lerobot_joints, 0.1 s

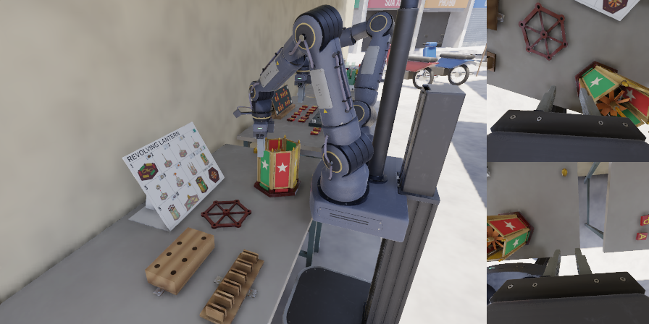R joints 14 -4 2 106 -20 75 -7, 340 -351 1148, 0 0 -100, 0 -100 0, 28. L joints -32 21 -8 115 -19 54 53, 367 96 1048, 0 0 -100, 28 -96 0, 46. Torso joints 584. Base. Camera 8 988 1460, 40 -81 -43, -90 -43 -2
{"right_j1.pos": 13.6, "right_j2.pos": -3.6, "right_j3.pos": 1.8, "right_j4.pos": 105.5, "right_j5.pos": -20.5, "right_j6.pos": 74.5, "right_j7.pos": -7.0, "right_grip.pos": 25, "left_j1.pos": -32.2, "left_j2.pos": 21.1, "left_j3.pos": -8.1, "left_j4.pos": 115.0, "left_j5.pos": -18.9, "left_j6.pos": 54.1, "left_j7.pos": 53.0, "left_grip.pos": 42, "t1.pos": 584.3, "forward.pos": 0.0, "left.pos": 0.0, "turn_left.pos": 0.0}

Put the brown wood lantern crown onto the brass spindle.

{"right_j1.pos": 13.6, "right_j2.pos": -3.5, "right_j3.pos": 1.8, "right_j4.pos": 105.5, "right_j5.pos": -20.5, "right_j6.pos": 74.5, "right_j7.pos": -7.0, "right_grip.pos": 25, "left_j1.pos": -25.4, "left_j2.pos": 24.3, "left_j3.pos": -9.1, "left_j4.pos": 115.1, "left_j5.pos": -20.8, "left_j6.pos": 48.5, "left_j7.pos": 41.8, "left_grip.pos": 42, "t1.pos": 584.3, "forward.pos": 0.1, "left.pos": -0.1, "turn_left.pos": 0.0}
